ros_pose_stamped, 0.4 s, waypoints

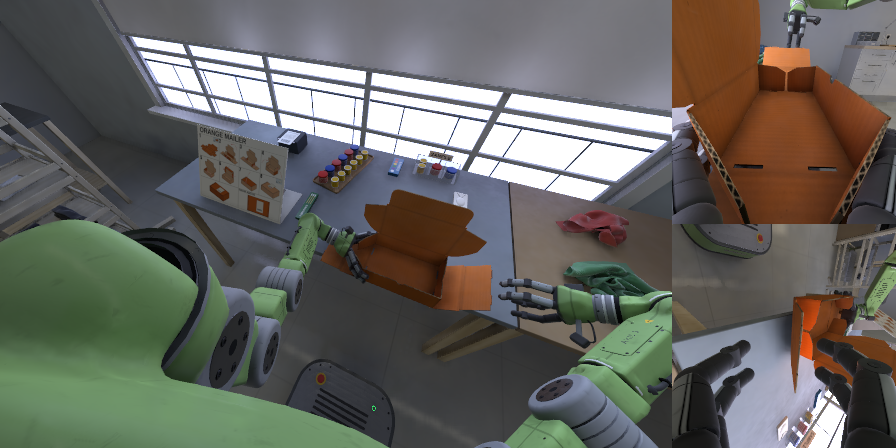R 491 -312 902, 9 71 -69, -5 70 71, 73, tips 18 -45 147, 18 45 146, -18 45 147, -18 -44 147. L 517 69 811, 1 -97 -23, -100 -2 0, 126, tips 19 89 135, 18 -89 138, -18 -85 139, -18 90 136. Base. Camera 102 30 1502, 56 26 -79, 41 -91 0
right_pose: {position: {x: 0.4913, y: -0.3121, z: 0.9015}, orientation: {x: -0.007, y: 0.920, z: 0.387, w: 0.052}}
right_gripper: {position: 0.0733}
right_thumb: {thumb_x: 0.0185, thumb_y: -0.0448, thumb_z: 0.1466}
right_index: {index_x: 0.0184, index_y: 0.0445, index_z: 0.1464}
right_middle: {middle_x: -0.0184, middle_y: 0.0447, middle_z: 0.1466}
right_ring: {ring_x: -0.0184, ring_y: -0.0444, ring_z: 0.1467}
left_pose: {position: {x: 0.5167, y: 0.0693, z: 0.8109}, orientation: {x: 0.559, y: -0.548, z: 0.442, w: 0.438}}
left_gripper: {position: 0.1261}
left_thumb: {thumb_x: 0.0187, thumb_y: 0.0888, thumb_z: 0.1348}
left_index: {index_x: 0.0184, index_y: -0.0889, index_z: 0.1378}
left_middle: {middle_x: -0.0184, middle_y: -0.0847, middle_z: 0.1389}
left_ring: {ring_x: -0.0184, ring_y: 0.0903, ring_z: 0.1358}
base: {forward: 0.0000, left: 0.0000, turn_left: 0.000}

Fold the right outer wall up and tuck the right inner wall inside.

right_pose: {position: {x: 0.4708, y: -0.3256, z: 0.8573}, orientation: {x: 0.010, y: 0.919, z: 0.391, w: 0.036}}
right_gripper: {position: 0.0737}
right_thumb: {thumb_x: 0.0185, thumb_y: -0.0451, thumb_z: 0.1466}
right_index: {index_x: 0.0184, index_y: 0.0446, index_z: 0.1463}
right_middle: {middle_x: -0.0184, middle_y: 0.0446, middle_z: 0.1465}
right_ring: {ring_x: -0.0184, ring_y: -0.0441, ring_z: 0.1468}
left_pose: {position: {x: 0.5169, y: 0.0697, z: 0.8100}, orientation: {x: 0.560, y: -0.549, z: 0.441, w: 0.437}}
left_thumb: {thumb_x: 0.0187, thumb_y: 0.0836, thumb_z: 0.1376}
left_index: {index_x: 0.0184, index_y: -0.0740, index_z: 0.1454}
left_middle: {middle_x: -0.0184, middle_y: -0.0638, middle_z: 0.1469}
left_ring: {ring_x: -0.0184, ring_y: 0.0635, ring_z: 0.1467}
base: {forward: 0.0003, left: -0.0007, turn_left: 0.000}
